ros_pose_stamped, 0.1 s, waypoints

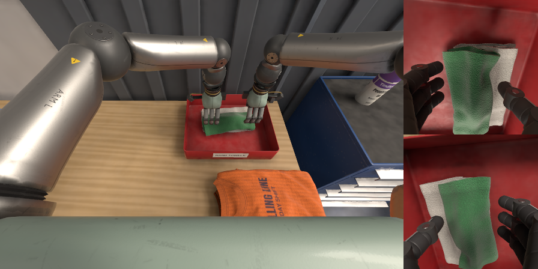R 608 -217 922, 10 0 -100, -100 -1 -10, 73, tips 0 -46 145, 23 44 147, 0 45 147, -23 44 147. L 602 -41 920, 10 0 -100, 100 1 10, 72, tips 0 46 145, 23 -44 147, 0 -44 147, -23 -44 147. Base. Head 0 57. Camera 126 -1 1491, 54 0 -84, 0 -100 0
right_pose: {position: {x: 0.6082, y: -0.2168, z: 0.9217}, orientation: {x: -0.709, y: 0.704, z: -0.034, w: 0.036}}
right_gripper: {position: 0.0731}
right_thumb: {thumb_x: 0.0000, thumb_y: -0.0460, thumb_z: 0.1448}
right_index: {index_x: 0.0230, index_y: 0.0444, index_z: 0.1469}
right_middle: {middle_x: 0.0000, middle_y: 0.0447, middle_z: 0.1469}
right_ring: {ring_x: -0.0230, ring_y: 0.0443, ring_z: 0.1465}
left_pose: {position: {x: 0.6023, y: -0.0410, z: 0.9202}, orientation: {x: 0.704, y: 0.708, z: 0.033, w: 0.037}}
left_gripper: {position: 0.0722}
left_thumb: {thumb_x: 0.0000, thumb_y: 0.0461, thumb_z: 0.1448}
left_index: {index_x: 0.0230, index_y: -0.0441, index_z: 0.1466}
left_middle: {middle_x: 0.0000, middle_y: -0.0438, middle_z: 0.1466}
left_ring: {ring_x: -0.0230, ring_y: -0.0442, ring_z: 0.1466}
base: {forward: 0.0000, left: 0.0000, turn_left: 0.000}
head: {pan: 0.000, tilt: 1.000}

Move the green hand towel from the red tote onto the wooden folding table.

right_pose: {position: {x: 0.6168, y: -0.2162, z: 0.9082}, orientation: {x: -0.708, y: 0.704, z: -0.035, w: 0.037}}
right_gripper: {position: 0.0554}
right_thumb: {thumb_x: 0.0000, thumb_y: -0.0359, thumb_z: 0.1448}
right_index: {index_x: 0.0230, index_y: 0.0351, index_z: 0.1469}
right_middle: {middle_x: 0.0000, middle_y: 0.0349, middle_z: 0.1469}
right_ring: {ring_x: -0.0230, ring_y: 0.0346, ring_z: 0.1465}
left_pose: {position: {x: 0.6090, y: -0.0449, z: 0.9063}, orientation: {x: 0.705, y: 0.708, z: 0.034, w: 0.037}}
left_gripper: {position: 0.0570}
left_thumb: {thumb_x: 0.0000, thumb_y: 0.0364, thumb_z: 0.1448}
left_index: {index_x: 0.0230, index_y: -0.0344, index_z: 0.1466}
left_middle: {middle_x: 0.0000, middle_y: -0.0380, middle_z: 0.1466}
left_ring: {ring_x: -0.0230, ring_y: -0.0345, ring_z: 0.1466}
base: {forward: 0.0001, left: -0.0003, turn_left: 0.000}
head: {pan: -0.007, tilt: 0.999}
